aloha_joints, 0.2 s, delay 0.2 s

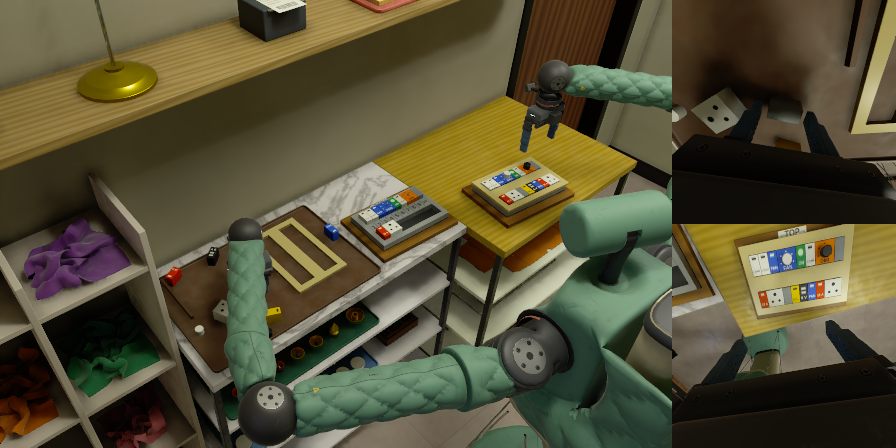R joints 149 66 -120 123 -58 99 -126, 539 -346 1105, 0 0 -100, 0 -100 0, 110. L joints 118 74 -114 105 -83 90 15, 698 547 883, 0 0 -100, -23 -97 0, 59. Torso joints 468. Base. Camera -345 1019 2130, 61 -44 -67, -58 -81 0
[2.053, 1.295, -1.995, 1.824, -1.443, 1.577, 0.266, 0.53, 2.600, 1.151, -2.103, 2.153, -1.021, 1.721, -2.206, 1.00, 0.468, 0.000, 0.000, 0.000]

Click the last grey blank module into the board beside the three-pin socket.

[2.046, 1.297, -1.994, 1.825, -1.443, 1.569, 0.266, 0.16, 2.601, 1.151, -2.103, 2.154, -1.021, 1.721, -2.206, 1.00, 0.468, 0.000, 0.000, 0.000]
